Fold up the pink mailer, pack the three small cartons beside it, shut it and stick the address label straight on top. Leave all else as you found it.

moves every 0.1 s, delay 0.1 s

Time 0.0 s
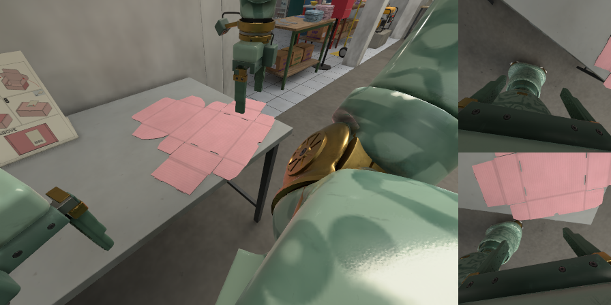C543 R518555354500600500544500590110e576482314 L463556257500600500544500590110e426492195 E436543

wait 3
Re500496504 Le500498501
Re501493507 L500501500e500496501
Re501492508 Le500495501
R500501499e501491508 Le500495501
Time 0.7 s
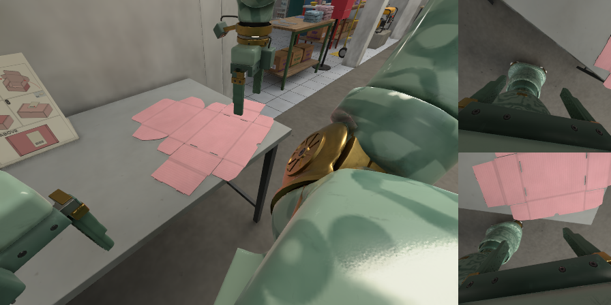C543 R517558355501600500544500590110e575482316 L462558258500600500544500590110e425494196 E436543

Re501490509 Le500494501
Re501489510 Le500493501
R501500500e501488511 L501500499e501492501
Re501488512 Le501492501
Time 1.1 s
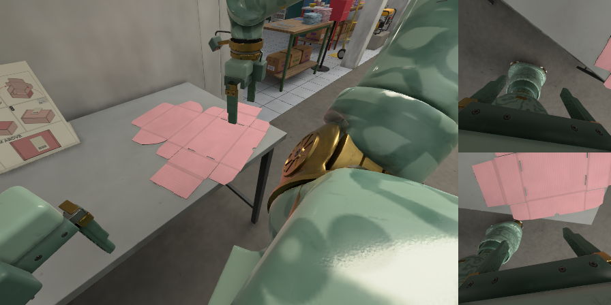C543 R514565356501600500544500590110e573485322 L458565259500600500544500590110e422498198 E436543

R500500500e500488512 Le501492501
Re500488512 Le501492501
Re500488512 Le501492501
Re500488511 L501500499e502492501
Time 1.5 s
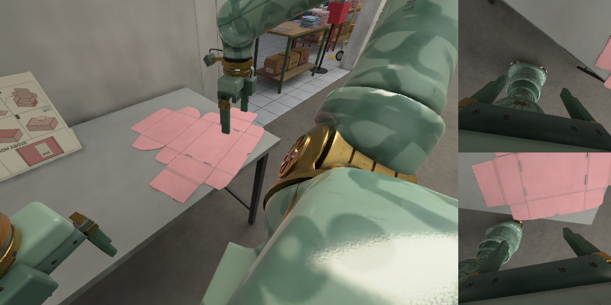C543 R510574359501600500544500590110e569488329 L454575261500600500544500590110e418503201 E436543

R500499500e499489511 Le502492501
Re499490511 Le502492501
Re499490511 Le502492501
R500499500e499492510 L501499500e502493501
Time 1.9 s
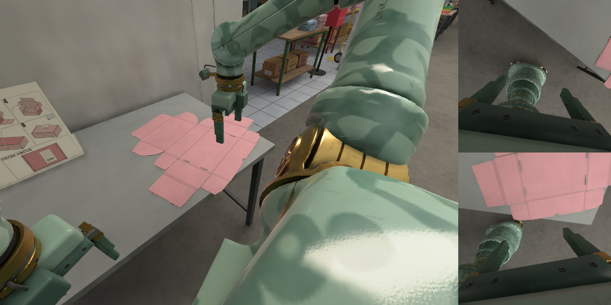C543 R506584360501600500543500590110e564493336 L450584263500600500544500590110e415509203 E436543

Re500493508 Le502493501
Re500494507 Le502494500
R500498499e500494505 L500499499e501495500
Re500496504 Le501496500
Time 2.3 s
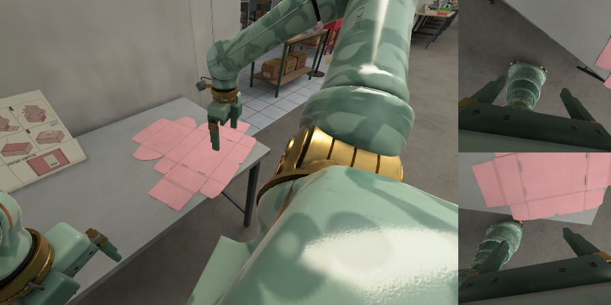C543 R503592362501600500543500590110e561498342 L447592265500600500544500590110e413514205 E436543

Re500497503 Le501497500
L500498500
hold
hold
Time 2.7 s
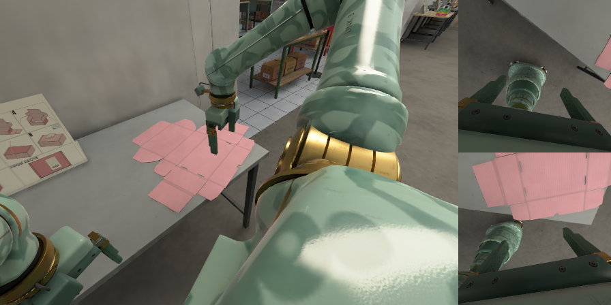C543 R502595362501600500543500590110e559500344 L446595265500600500544500590110e412516206 E436543

hold
hold
E503500
E518502
R500499500 E545506
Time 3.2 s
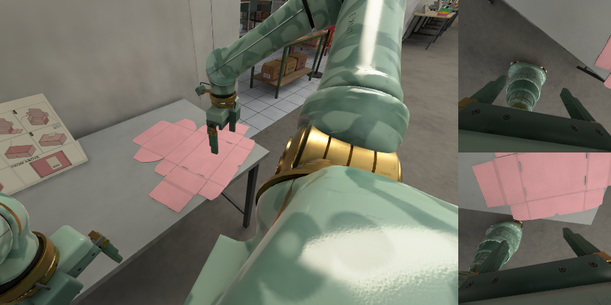C543 R503595362500600500544500590110e560500343 L446595266500600500544500590110e412516207 E436543

E578511
E609515
E630518
E640520
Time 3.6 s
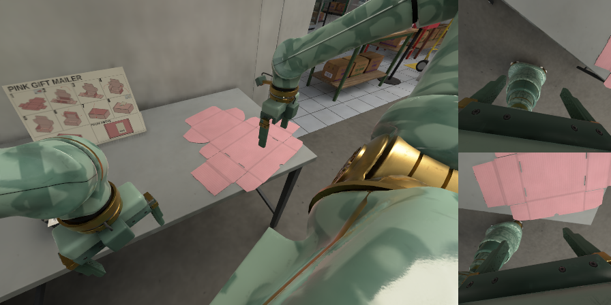C546 R549594356500600500572500569110e597499318 L463594284500600500573500569110e410515241 E457546

E638519
E624517
E599514
L500500499 E565509
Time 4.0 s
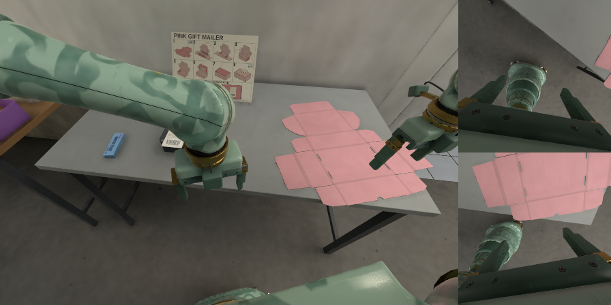C550 R612592311500600500599500517110e630497253 L500592299500600500599500517110e433513293 E490551

hold
hold
hold
hold
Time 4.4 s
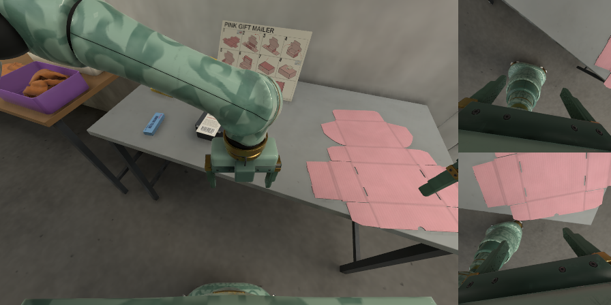C552 R624592292500600500600500501110e632497232 L512592300500600500600500500110e444513304 E500552

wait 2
R496500500500500500460 L497500500500500500460
R476503505500500500460 L483503502500500499460
R455506510500500501460 L468506505500500499460
R445508512500500501476 L461508507500500498480
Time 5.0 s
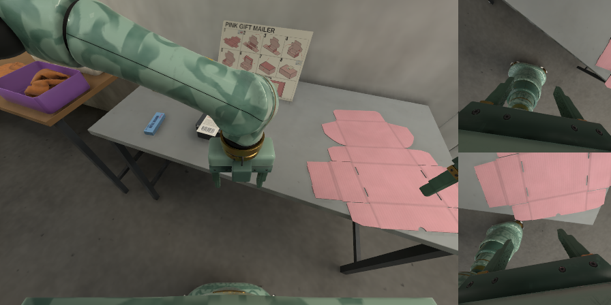C552 R619592293500600500600500500074e631496235 L509593300500600500600500500070e440513304 E500552

R444508512501501502500 L461508507
R444508512 L462508506500500499500
R444508512501500502500 L462508505500500499500
R443508512e479501547 L461508506500500499500
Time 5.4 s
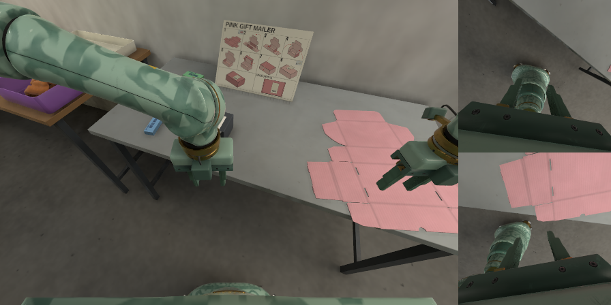C552 R595596299498600500600502499050e627495252 L492596303503600500600497500050e422517302 E500552

R443508512500500503500e486513543 L461508506500500499500
R444508512e488523541 L463508506500500499500
R445508512501500503500e486526539 L463508506
R445508513e482526538 L462508506500500499500
